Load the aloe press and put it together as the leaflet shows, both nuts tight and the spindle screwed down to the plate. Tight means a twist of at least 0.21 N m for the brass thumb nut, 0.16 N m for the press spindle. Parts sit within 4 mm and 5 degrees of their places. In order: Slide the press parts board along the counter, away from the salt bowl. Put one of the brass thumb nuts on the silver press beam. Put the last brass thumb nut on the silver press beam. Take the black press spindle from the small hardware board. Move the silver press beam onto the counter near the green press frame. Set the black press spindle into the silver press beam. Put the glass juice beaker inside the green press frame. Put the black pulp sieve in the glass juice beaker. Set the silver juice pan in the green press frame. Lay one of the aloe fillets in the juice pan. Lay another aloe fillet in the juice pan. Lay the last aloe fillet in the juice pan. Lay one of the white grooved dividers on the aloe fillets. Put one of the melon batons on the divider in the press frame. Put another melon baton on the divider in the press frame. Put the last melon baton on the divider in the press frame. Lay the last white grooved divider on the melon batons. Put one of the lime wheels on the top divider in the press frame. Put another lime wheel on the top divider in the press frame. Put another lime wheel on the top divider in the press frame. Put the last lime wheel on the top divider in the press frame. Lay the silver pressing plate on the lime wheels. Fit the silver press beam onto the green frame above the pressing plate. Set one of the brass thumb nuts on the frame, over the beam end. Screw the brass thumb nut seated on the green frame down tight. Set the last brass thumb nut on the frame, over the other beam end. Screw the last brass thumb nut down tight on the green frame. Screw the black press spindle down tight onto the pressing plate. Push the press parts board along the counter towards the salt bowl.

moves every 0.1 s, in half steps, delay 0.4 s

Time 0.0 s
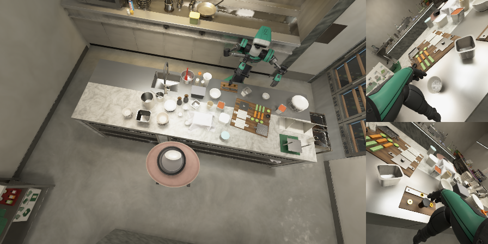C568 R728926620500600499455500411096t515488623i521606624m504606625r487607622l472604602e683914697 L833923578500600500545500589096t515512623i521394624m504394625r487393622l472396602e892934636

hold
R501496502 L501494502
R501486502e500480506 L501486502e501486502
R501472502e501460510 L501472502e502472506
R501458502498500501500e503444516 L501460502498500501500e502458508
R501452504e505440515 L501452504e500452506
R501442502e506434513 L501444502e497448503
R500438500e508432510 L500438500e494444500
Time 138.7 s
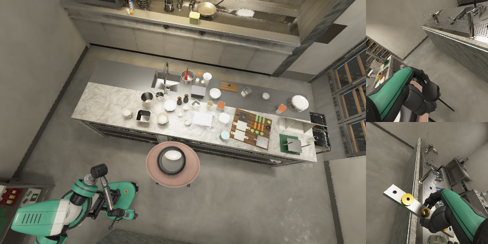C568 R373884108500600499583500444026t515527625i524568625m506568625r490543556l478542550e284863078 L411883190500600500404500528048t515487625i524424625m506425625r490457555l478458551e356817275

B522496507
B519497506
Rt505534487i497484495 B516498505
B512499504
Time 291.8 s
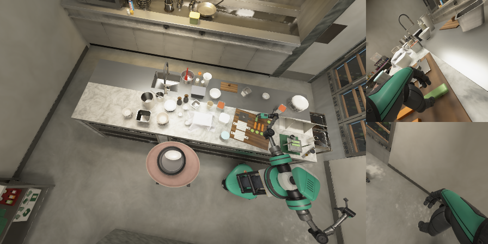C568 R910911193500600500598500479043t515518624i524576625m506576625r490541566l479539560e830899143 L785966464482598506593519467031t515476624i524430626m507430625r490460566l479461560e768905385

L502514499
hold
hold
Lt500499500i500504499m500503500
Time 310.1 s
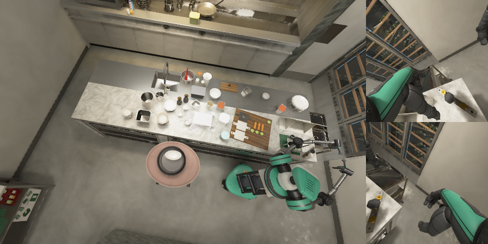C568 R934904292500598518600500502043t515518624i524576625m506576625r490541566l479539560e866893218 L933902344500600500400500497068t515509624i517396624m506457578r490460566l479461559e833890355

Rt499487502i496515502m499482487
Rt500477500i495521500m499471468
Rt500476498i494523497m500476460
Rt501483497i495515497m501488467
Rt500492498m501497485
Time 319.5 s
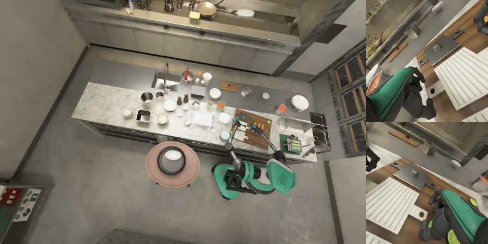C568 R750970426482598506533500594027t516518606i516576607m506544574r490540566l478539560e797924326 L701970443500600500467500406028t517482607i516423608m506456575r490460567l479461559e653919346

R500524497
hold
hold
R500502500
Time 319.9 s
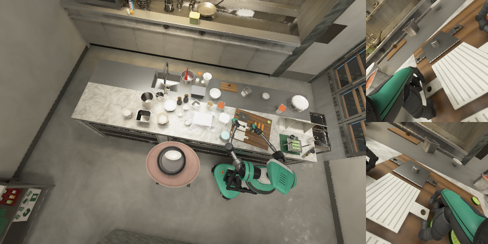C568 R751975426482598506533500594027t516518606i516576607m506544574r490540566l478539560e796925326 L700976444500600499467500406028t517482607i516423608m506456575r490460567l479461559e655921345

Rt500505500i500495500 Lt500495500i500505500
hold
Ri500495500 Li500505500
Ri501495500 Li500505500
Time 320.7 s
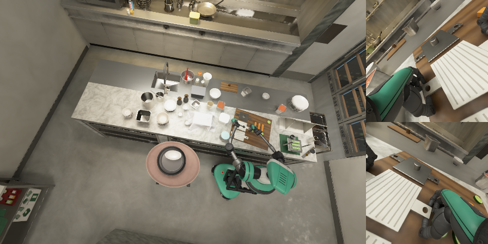C568 R751979426482598506533500594020t516522606i517570607m506544574r490540566l478539560e795926325 L700977444500600500467500406020t517478607i517429608m506456575r490460567l479461559e655921345

Rt500510497i501490496m500500497r500500498l501500498 Lt501485495i502512494m500500497r500500497l501499498
Rt501517494i503484492r500500497 Lt502478492i503516491m500500497r500500497
Rt502518493i504482490m500500497r500500497l501500497 Lm500500497r500500497l501500497
Rt502520492i504480489m500500497r500500497 Lt503478491i504519490m500500497r500500497l500500498
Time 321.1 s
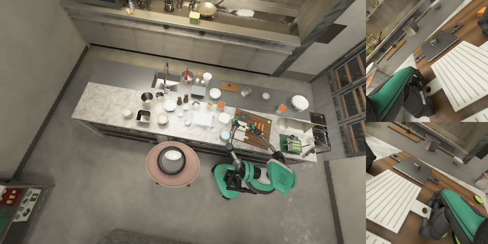C568 R751979426483598506533500594017t517523606i518567608m506544574r490540566l478539560e795926325 L700977444500600500467500406019t517479607i517434608m506456575r490460567l479461559e655921345

Rm500500497r500500497l501500498 L500500500m500500497r500500497l500500498
Rm500500497r500500497l500500498 Lm500500497r500500497l500500498
Ri504479489m500500497r500500497l500500498
R500498500e504494502 L502498499t501479490i502520489m500500497r500499497l500499498
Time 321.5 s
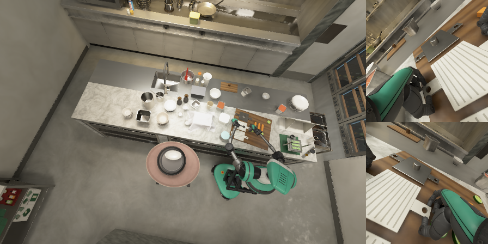C568 R751979426483598506533500594015t518525606i520567608m506544571r490540563l479539557e795926325 L700977444500600500467500406016t516476607i517434608m506456570r490460563l479461556e655921345

R500482500m500500497r500501497l500501498 L502482499
R498460501t502518492i503481490m500500497l500501498 L500460500m500500497l500499498
R500432500t501514495i502485493r500501498l500501498 L498432501m500499498r499499498
R500414500t501510496i501488495m500501498r500501498l500501498 L500416500
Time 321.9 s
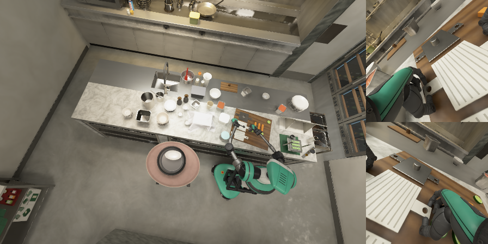C568 R751978426482598506533500594015t517525607i518567608m506544567r490540560l479540554e795926325 L700977444500600500467500405016t518476607i519434608m506456567r490460559l479461554e655921345

R500404500t501512495i501487493 L502402499m500499499r500499499l500499499
R500400500t501509496i501489495r499501499l500501499 L500400500
R500398500t501511495i502487494r499502500e512460516 L498398501r500498499
R500398500t501513495i502486493e509456516 L500400500e492458513
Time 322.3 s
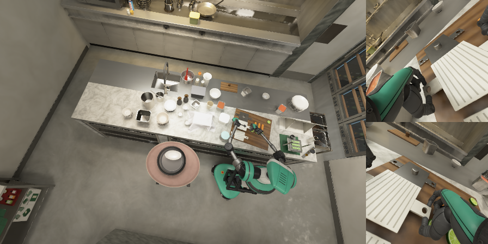C568 R751969426482598506533500594015t517525607i519567608m506544563r490541557l478541552e797924326 L700968444500600500467500406016t517476608i517434608m506456564r490459557l478459552e653919346

R502400499500500503500t501515494i502484492e506458515 L500400500499500496500
R502398499501500504500t502517492i503482490e504462512 L498398501496498491500
R502398499502500506500t502519491i504480489e504460512 L498398501495498486500
R502400499502502506500t502520491 L498400501495500486500
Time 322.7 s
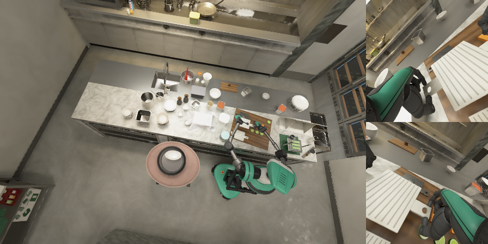C568 R751950426482598506533500594016t517525607i518567608m506545562r490542556l478542550e799918329 L700948444501600500467500406016t517476608i517434608m506455563r490457556l478458551e651913347

R500400500502500506500 L498400501496500488500
R502400499502500506500 L500400500493500487500
R508402497502500506500 L508400497495500486500
R521408492503498508500 L519406492495498486500
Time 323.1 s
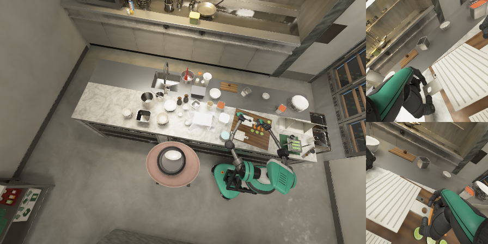C568 R751930426479598507533500594016t518525607i519567608m506545562r490543556l478542550e801910332 L700928444507600498467500405016t517476608i518434608m506455563r490457556l478458551e651905350

R548430488503492508500 L542430477496492488500
R576454485502486506500 L569456463496488488500
R595480481502484506500 L585482454496484488500
R599494480500484507500e571514469 L591494452496484488500e506516498
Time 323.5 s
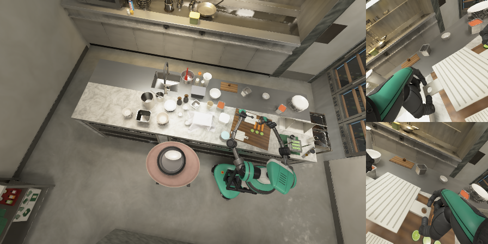C568 R752910426475596509534500594016t518525607i519567608m506545562r490543556l478542550e800901334 L701909443516599495467500406016t517476608i518434608m506455563r490457556l478458551e654896352

R599500480500484507500 L591498452498486487500
R596500480500484507500 L590500450497486485500
R595500478500486507500 L590500450497486485500
R594500479502486506500 L590498450498484487500
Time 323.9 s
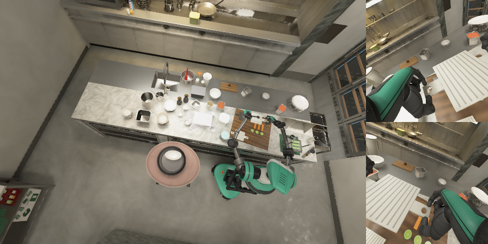C568 R767902422470595508525500597016t518525607i519567608m506545562r490543556l478542550e809900331 L715901436525597494475500403016t517476608i518434608m506455563r490457556l478458551e656895353

R595498481501484504500 L593498451499486491500
R595498481500484503500 L593498451499486496500
R592498481500486500500 L589498453499486498500
R583500482500488500500 L580498457500486500500e548488505
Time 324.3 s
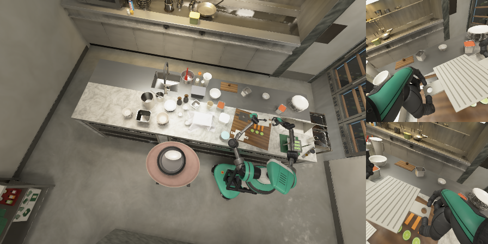C568 R786902418465594505515500599016t517525607i519567608m506545562r490543556l478542550e821903324 L733901426535594495485500401016t517476608i518434608m506455563r490457556l478458551e659898353

R564500486500490500500 L563498467500490500500
R545498490500492500500 L544498476500494500500
R521498495 L521500488
hold
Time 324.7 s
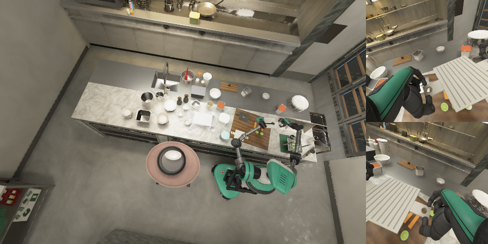C568 R805902415463593502505500600015t517525607i519567608m506545562r490543556l478542550e828903319 L751901417538593498496500400016t517476608i518434608m506455563r490457556l478458551e667900354

hold
hold
hold
hold
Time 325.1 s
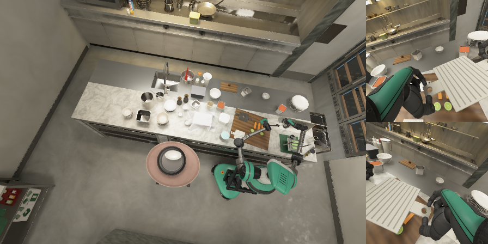C568 R813902413463593500501500600015t517525607i519567608m506545562r490543556l478542550e831902317 L759901413538593500500500400016t517476608i518434608m506455563r490457556l478458551e674898355

hold
Rt503520490i502480488 B499497499
B497491497
B495483495
B494476493
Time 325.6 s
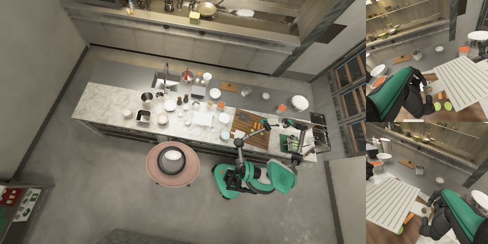C568 R813902413463593500501500600015t517525607i519567608m506545562r490543556l478542550e831902317 L759901413538593500499500400016t517476608i518434608m506455563r490457556l478458551e674898355

B492469491
B490464488
B488459487
B487454486
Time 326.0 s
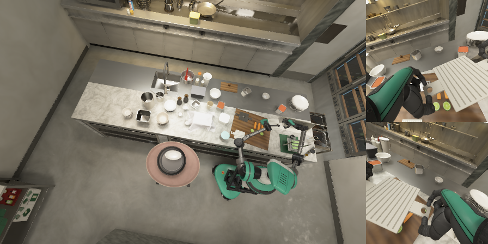C568 R816902412464593500502501600016t519525607i521567608m506545562r490543556l478542550e834902315 L762901412538592499499500400016t517476608i518434608m506455563r490457556l478458551e677898353

B486450485
B486449484
B485448483
B485447483
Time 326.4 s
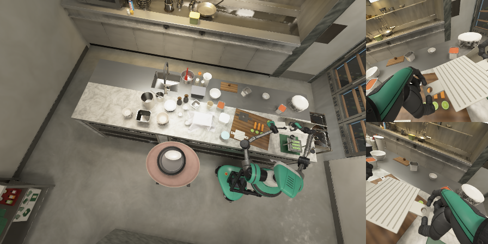C568 R834902402463593501505500600015t519525607i521567609m506545562r490543556l478542550e849902305 L781901404538593498496500400016t517476608i518434608m506455563r490457556l478458551e693898349

B485447483
R497498497 B486449484
B487452485
B488456487
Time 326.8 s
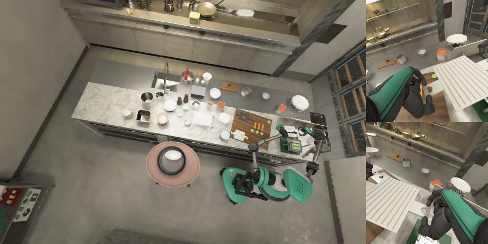C568 R856902390463593503509500600015t519525607i521567609m506545562r490543556l478542550e869902291 L802901394538593497492500400016t517476608i518434608m506455563r490457556l478458551e715898341

B489461488
B490466489
B492472491
B494479494
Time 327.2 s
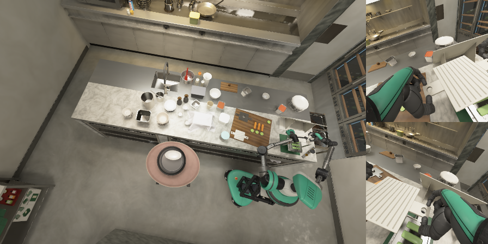C568 R881902374464593505513500599015t519525607i521567609m506545562r490543556l478542550e889902275 L828901381537593495487500401016t517476608i518434608m506455563r490457556l478458551e738898332

B497487496
B499494498
hold
hold
